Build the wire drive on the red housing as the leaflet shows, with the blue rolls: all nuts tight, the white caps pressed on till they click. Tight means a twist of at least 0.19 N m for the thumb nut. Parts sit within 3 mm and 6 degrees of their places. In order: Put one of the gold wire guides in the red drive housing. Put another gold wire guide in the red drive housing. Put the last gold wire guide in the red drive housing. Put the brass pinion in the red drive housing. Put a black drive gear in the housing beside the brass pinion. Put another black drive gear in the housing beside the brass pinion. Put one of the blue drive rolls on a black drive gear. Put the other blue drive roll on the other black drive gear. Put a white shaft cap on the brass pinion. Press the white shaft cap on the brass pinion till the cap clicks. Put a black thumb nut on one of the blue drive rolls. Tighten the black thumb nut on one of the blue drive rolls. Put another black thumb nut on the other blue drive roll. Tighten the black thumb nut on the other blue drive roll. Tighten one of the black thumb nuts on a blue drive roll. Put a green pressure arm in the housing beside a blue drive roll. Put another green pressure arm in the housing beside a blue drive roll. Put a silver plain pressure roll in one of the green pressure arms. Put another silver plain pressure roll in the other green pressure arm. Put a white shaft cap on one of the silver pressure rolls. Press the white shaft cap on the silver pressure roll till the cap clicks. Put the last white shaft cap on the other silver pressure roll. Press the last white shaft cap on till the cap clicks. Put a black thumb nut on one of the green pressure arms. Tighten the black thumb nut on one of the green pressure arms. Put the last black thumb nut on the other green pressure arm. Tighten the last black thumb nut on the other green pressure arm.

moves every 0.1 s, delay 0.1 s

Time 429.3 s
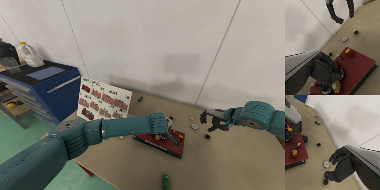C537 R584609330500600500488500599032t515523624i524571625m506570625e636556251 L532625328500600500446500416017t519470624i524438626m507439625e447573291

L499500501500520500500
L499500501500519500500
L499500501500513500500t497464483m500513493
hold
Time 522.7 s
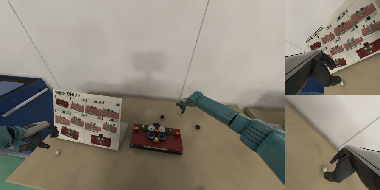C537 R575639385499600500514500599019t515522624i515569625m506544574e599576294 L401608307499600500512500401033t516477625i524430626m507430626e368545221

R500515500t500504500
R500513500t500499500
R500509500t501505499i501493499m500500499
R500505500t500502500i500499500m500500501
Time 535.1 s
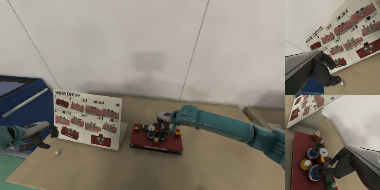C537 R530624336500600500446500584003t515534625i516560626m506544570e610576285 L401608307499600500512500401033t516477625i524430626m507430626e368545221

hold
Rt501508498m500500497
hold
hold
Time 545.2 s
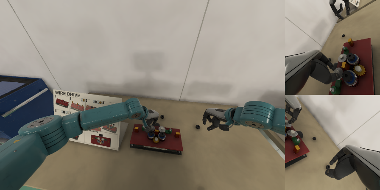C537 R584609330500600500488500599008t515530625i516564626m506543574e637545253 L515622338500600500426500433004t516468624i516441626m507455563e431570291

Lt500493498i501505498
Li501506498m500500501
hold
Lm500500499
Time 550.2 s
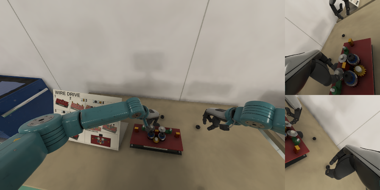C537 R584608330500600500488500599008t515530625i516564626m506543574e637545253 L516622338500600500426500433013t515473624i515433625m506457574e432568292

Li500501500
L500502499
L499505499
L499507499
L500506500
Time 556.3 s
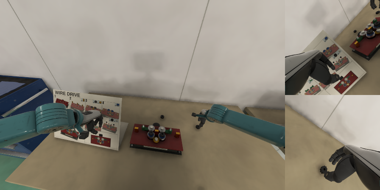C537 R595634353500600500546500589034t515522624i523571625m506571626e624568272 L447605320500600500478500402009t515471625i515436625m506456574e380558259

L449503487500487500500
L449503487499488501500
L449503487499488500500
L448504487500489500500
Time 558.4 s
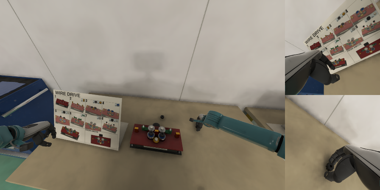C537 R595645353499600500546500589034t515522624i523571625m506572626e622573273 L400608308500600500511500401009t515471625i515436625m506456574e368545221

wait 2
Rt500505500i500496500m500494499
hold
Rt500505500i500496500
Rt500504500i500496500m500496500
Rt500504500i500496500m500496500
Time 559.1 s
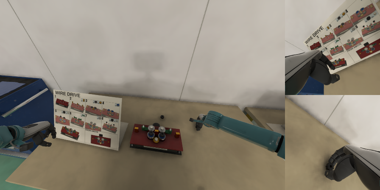C537 R595645353499600500546500589025t515527624i523567625m506566625e622573273 L400608308500600500511500401009t515471625i515436625m506456574e368545221

Ri500496500m500496500
Rt500501500i500501500m500500499
Rt501510497i500496499m500496498
Rt502520493i499492497m500492496
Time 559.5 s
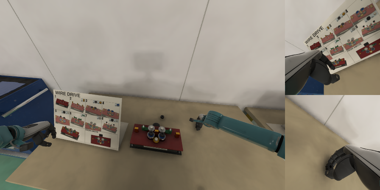C537 R595645353499600500546500589022t515528625i524565625m506564625e622573273 L400608308500600500511500401009t515471625i515436625m506456574e368545221

Rt502525491i498488496m499488496
R500495500i498488496
R500485500500499500500i498487496m499488495
R495473499500495500500
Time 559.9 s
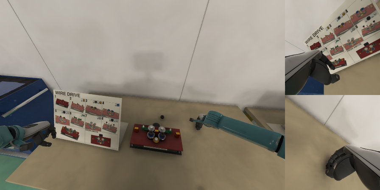C537 R595644353499600500546500589018t516531623i524564625m506563625e622572272 L400608308500600500511500401009t515471625i515436625m506456574e368545221

R487464496500489500500i498488496
R478464492500484500500
R473469490500481500500
R470476490500480500500
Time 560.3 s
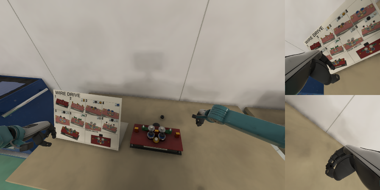C537 R590631351500600500534500594017t516531624i524564625m506563624e626567271 L400608308500600500511500401009t515471625i515436625m506456574e368545221

R469481490500480500500
R469484490500481500500
R469487489499481501500
R468488489499481501500e500495504
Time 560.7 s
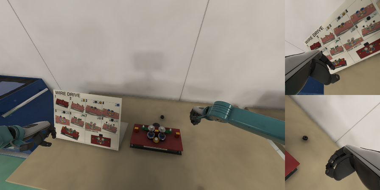C537 R577622347500600501506499600017t516531624i523564625m506563624e627563270 L400609308500600500511500401009t515471625i515436625m506456574e368545221

R468490490500480500500
R467490489500480500500
R465491488500481501500
R463492488500481501500
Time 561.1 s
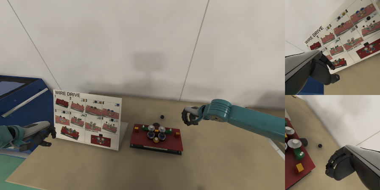C537 R564618342500600500477500597017t516531624i523564625m506563624e626562272 L401608308500600500511500401009t515471625i515436625m506456574e368545221

R460493487500481500500
R461495487500484500500
R467499489499488500500
R479505492499493500500
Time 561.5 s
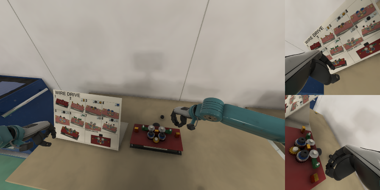C537 R548615336500600500453500588017t516531624i523564625m506563624e622565277 L400608308500600500511500401009t515471625i515436625m506456574e368545221

R490510496500496501500t500523492m500489496
R498511499
R500507500
hold
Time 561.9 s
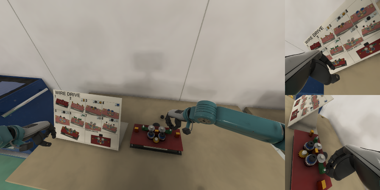C537 R542618334499600500447500585018t515531624i523564625m506563625e620568279 L400608308500600500511500401009t515471625i515436625m506456574e368545221

hold
R500500501
hold
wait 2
R500502499501500499500
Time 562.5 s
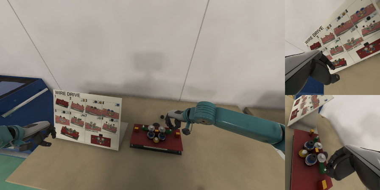C537 R542618334499600500447500585018t515531624i523564625m506563625e620568279 L400608308500600500511500401009t515471625i515436625m506456574e368545221

R500503499501500498500
R500505499
R500506500
R501507500
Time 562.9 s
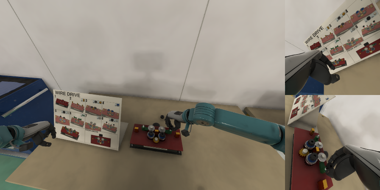C537 R542620334501600501447500585018t515531624i523564625m506563625e620569279 L400608308500600500511500401009t515471625i515436625m506456574e368545221

R501506500
R500504500
hold
hold
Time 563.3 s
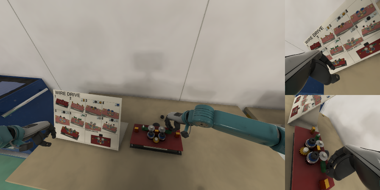C537 R542622334501600501447500585018t515531624i523564625m506563625e619569279 L400608308500600500511500401009t515471625i515436625m506456574e368545221

Re501495502
Re502488505
Re502482507
Re502479508
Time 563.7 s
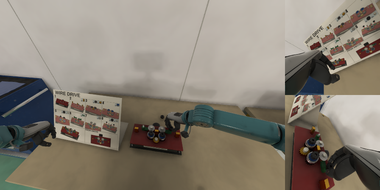C537 R542622334501600501447500585018t515531624i523564625m506563625e620567280 L401608308500600500511500401009t515471625i515436625m506456574e368545221

Re501478509
Re500479509
Re499479508
Re498479508
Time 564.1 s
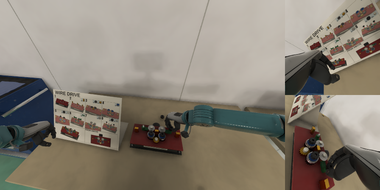C537 R542622334501600501447500585018t515531624i523564625m506563625e620558283 L401608308500600500511500401009t515471625i515436625m506456574e368545221

Re496479509
Re496479509
Re495477509
Re494476509
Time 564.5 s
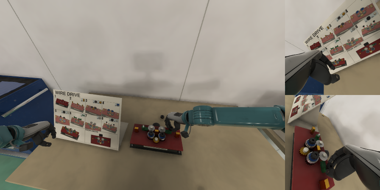C537 R542622334501600501447500585018t515531624i523564625m506563625e619550286 L401608308500600500511500401009t515471625i515436625m506456574e368545221

Re492478509
Re493483507
hold
hold
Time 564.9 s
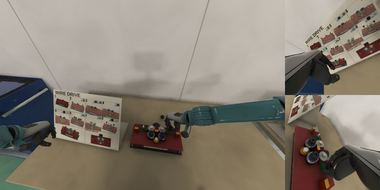C537 R542622334501600501447500585018t515531624i523564625m506563625e616541290 L400608308500600500511500401009t515471625i515436625m506456574e368545221

R500501500500504500500
R500501500500523500500e493507507
R500501500500543500500
R500501500500555500500e470516525
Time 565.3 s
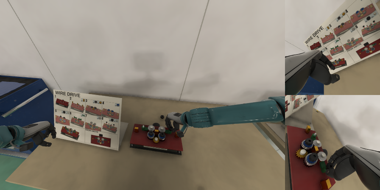C537 R542622334501600501466500594018t514531624i524564625m506563625e615542291 L400608308500600500511500401009t515471625i515436625m506456574e368545221

R500501500501558500500
R501501500501558500500t503523492m500488495e459516527
R501501500501557500500
R501501500500557500500e458517519
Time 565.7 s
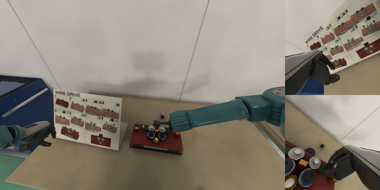C537 R542622334500600501545499589018t515530624i524563625m506563625e601548301 L401608308500600500511500401009t515471625i515436625m506456574e368545221

R500501500500554500500
R500500500500535499500
hold
R501501499500502500500
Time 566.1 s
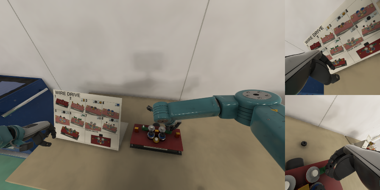C537 R542622334501600501588499547018t516530624i524563625m506563625e587555306 L401608308500600500511500401009t515471625i515436625m506456574e368545221

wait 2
R501500500t500512497i499494499m500495498
Rt499500500i500499500m500499500
Rt500499500i500501500m500501500
R500500500t500499500i500502500m500502500
R500499500t500499500i500503500m500503500
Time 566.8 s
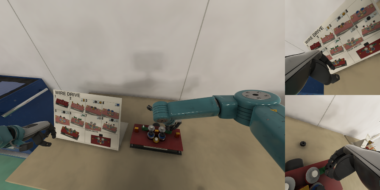C537 R542622334501600501589499547021t516528625i524565625m507563625e587555307 L400608308500600500511500401009t515471625i515436625m506456574e368545221

R500498501t500498500i500503500m500503500
R500497501t499491499i500509500m500509500
R499497502499496501500t499485499i500514500m500514500
R499498501499479501500t499484500i500516500m500516500e512490497
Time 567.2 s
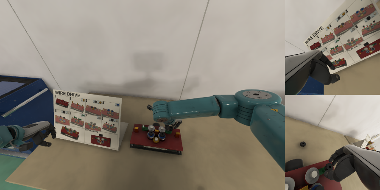C537 R542621335501600501588499547033t515523624i524571625m507570625e587555307 L400608308500600500511500401009t515471625i515436625m506456574e368545221

R500499501499461500500i500510500
R501499500500452500500m500506500
R501499500500450500500e538486482
R500500499500449500500
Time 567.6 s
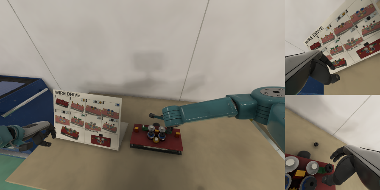C537 R542620335501600500551500586059t515509624i524584625m507584625e596550304 L400608308500600500511500401009t515471625i515436625m506456574e368545221

R500500499500449501500e538485475
R500500500500449501500
R500499501500452501500
R498501506500469501500
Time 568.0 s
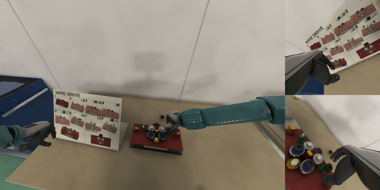C537 R542621335501600500480500598060t515509624i524584625m507584625e611544295 L400608308500600500511500401009t515471625i515436625m506456574e368545221

R496502512
R495503512
R496501510
hold
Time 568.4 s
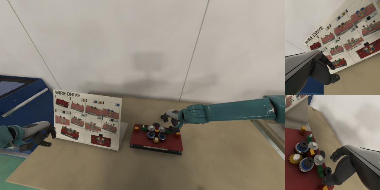C537 R541621339500600500462500593060t515509624i524584625m507584625e613543293 L401608308500600500511500401009t515471625i515436625m506456574e368545221

R499500502500500500500
Rt500502500
Rt501503500
hold
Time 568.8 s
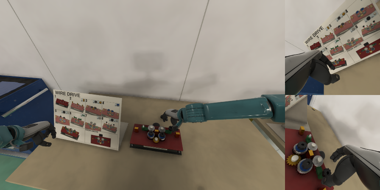C537 R540621339500600500462500593062t515507624i524584625m507584625e612543294 L400608308500600500511500401009t515471625i515436625m506456574e368545221

R497500501t501504500
R491500503e492497507
R487500506t501505500
R487500509t502507500
R492499511t501510500
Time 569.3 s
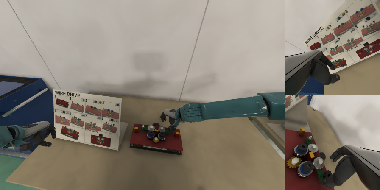C537 R537622340500600500462501593065t515504624i524584625m507584625e609543296 L400608308500600500511500401009t515471625i515436625m506456574e368545221

R497500513t499511500
R503500514t497511500
R508500512
R512500509t493505500
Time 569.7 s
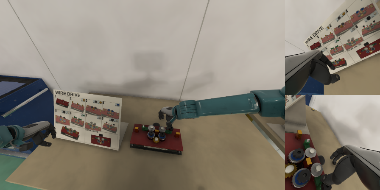C537 R535621344500600499462501593058t521511624i524584625m507584625e607543298 L401608308500600500511500401009t515471625i515436625m506456574e368545221

R514501504t492501500
R513501499t494497500
R511501494t496495500
R507500491t498493500
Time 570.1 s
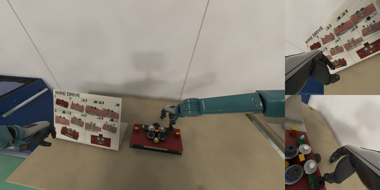C537 R540621347500600500463500593051t513518624i524584625m507584625e609542296 L400608308500600500511500401009t515471625i515436625m506456574e368545221

R503500488t500492500
R498500488t502492500
R493501489t504491500
R489501491t507492501
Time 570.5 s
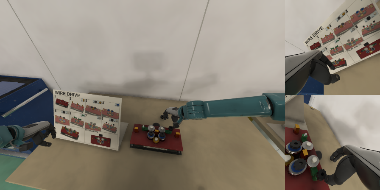C537 R542621343501600500462500593055t509513624i524584625m507584625e612543293 L400608308500600500511500401009t515471625i515436625m506456574e368545221

R486500495t509495501e492499507
R485500500t510499501e489499509
R487499506t509503501e489498509
R491499510t506507501
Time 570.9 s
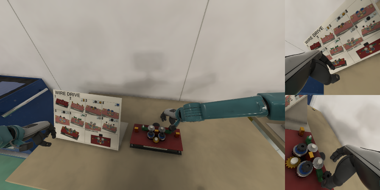C537 R538622341501600500462501593068t514501624i524584625m507584625e610543296 L400608308500600500511500401009t515471625i515436625m506456574e368545221

R496500512t503508500
R501500512t499509500
R506500512t497510500
R511500510t495508500
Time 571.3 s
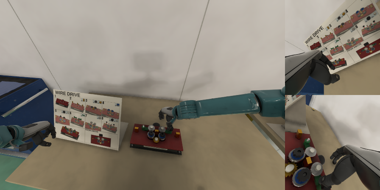C537 R535622344500600499462501593064t523505624i524584625m507584625e607542298 L401608308500600500511500401009t515471625i515436625m506456574e368545221

R514500506t492506500
R516501501
R514501495t488497500
R510502490t489493500
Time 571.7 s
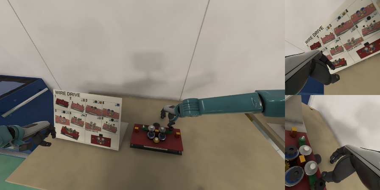C537 R539621347500600500463500593050t522519624i524584625m507584625e609542296 L401608308500600500511500401009t515471625i515436625m506456574e368545221

R504501487t491489500
R499501487t496487500
R494501488t500487500
R490501491t504489500
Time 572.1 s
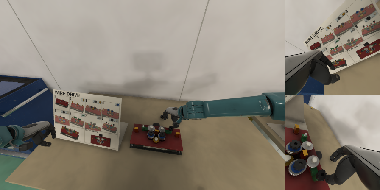C537 R542621343500600500463500593054t508515624i524584625m507584625e612542294 L400608308500600500511500401009t515471625i515436625m506456574e368545221

R486500495t507492501
R486500499t509497501
R487500504t510502501e488499509
R490500509t509506501e490496508
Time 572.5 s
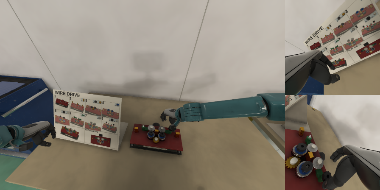C537 R538622341501600500462501593069t509500624i524584625m507584625e610543295 L400608308500600500511500401009t515471625i515436625m506456574e368545221

R495499513t506509501
R501500513t502511501
R507500513t499512500
R511500510t495511500
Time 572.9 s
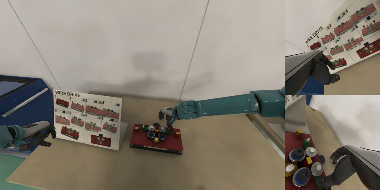C537 R535622344500600499462501593066t522502624i524584625m507584625e607543298 L401608308500600500511500401009t515471625i515436625m506456574e368545221

R514500506t493509500
R516500502
R515501496t489499500
R510502490t487494500
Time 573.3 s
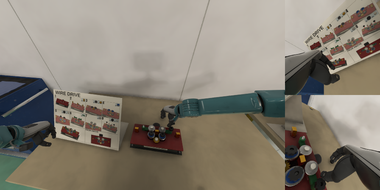C537 R539621347500600500463500593050t523519624i524584625m507584625e609542296 L401608308500600500511500401009t515471625i515436625m506456574e368545221

R505502487t488490500
R499501486t492486500
R494501488t498486500
R492500492t503489500
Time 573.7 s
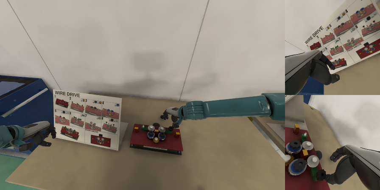C537 R542622343500600500463500593053t507515624i524584625m507584625e612543294 L400608308500600500511500401009t515471625i515436625m506456574e368545221

R494500495t506491500
Rt509495501
Rt509499501
Rt507502501
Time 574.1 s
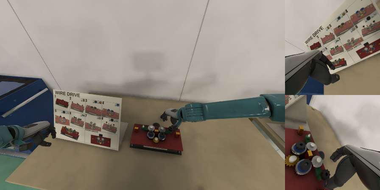C537 R540622341500600500462500593066t510503623i524584625m507584625e612543294 L400608308500600500511500401009t515471625i515436625m506456574e368545221

Rt505504501
Rt505506501
R496500500t504507501
R491500500t504508500
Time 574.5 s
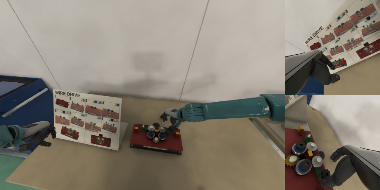C537 R540622341501600500462500593066t515503624i524584625m507584625e611543294 L400608308500600500511500401009t515471625i515436625m506456574e368545221

R488500502t503509500
R489500507t503510500
R492499511t501510500e489498508
R497499513t499510500e492495506
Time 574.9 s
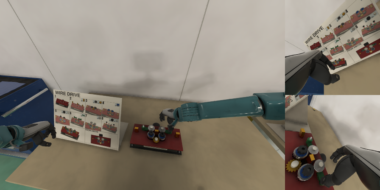C537 R536622341500600499462501593063t519506624i524584625m507584625e609544296 L400608308500600500511500401009t515471625i515436625m506456574e368545221

R502499513
R508500512t495505500
R511501508t494502500
R514501504t493499500
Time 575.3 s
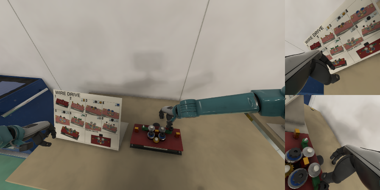C537 R536622346500600500463500593053t521516624i524584625m507584625e607542298 L401608308500600500511500401009t515471625i515436625m506456574e368545221

R514500500t493496500
R512501495t494493500
R508501491t496491500
R504501488t498489500
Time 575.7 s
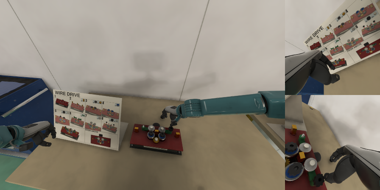C537 R541622346500600500462500593051t513518624i524584625m507584625e610542295 L401608308500600500511500401009t515471625i515436625m506456574e368545221

R499500487t501488500
R494500488t503488500
R492500491t506491500
Rt508495500
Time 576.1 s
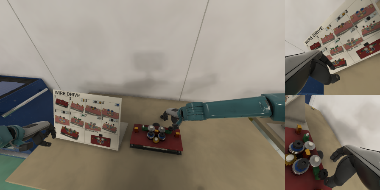C537 R541622341501600500462500593062t508506624i524584625m507584625e612543294 L400608308500600500511500401009t515471625i515436625m506456574e368545221

Rt508499501
R499500500t506502501
Rt505504501
R499500500t504506501
